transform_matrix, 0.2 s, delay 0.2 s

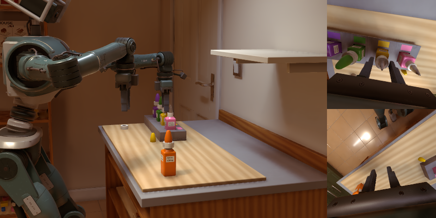R 372 -264 1050, 0 1 -100, 21 98 1, 31. L 544 67 985, 2 0 -100, 7 -100 0, 43. Base. Camera 358 -1782 1320, 9 98 -18, 100 -10 0
right matrix: -0.977 0.214 0.003 0.372 0.214 0.977 0.006 -0.264 -0.002 0.006 -1.000 1.050; gripper: 0.031
left matrix: 0.998 0.066 0.015 0.544 0.066 -0.998 -0.002 0.067 0.015 0.003 -1.000 0.985; gripper: 0.043
base: 0.000 0.000 0.000

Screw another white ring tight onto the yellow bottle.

right matrix: -0.977 0.214 0.003 0.371 0.214 0.977 0.005 -0.264 -0.002 0.006 -1.000 1.050
left matrix: 0.800 0.599 0.012 0.544 0.599 -0.800 0.000 0.067 0.010 0.007 -1.000 0.986; gripper: 0.027
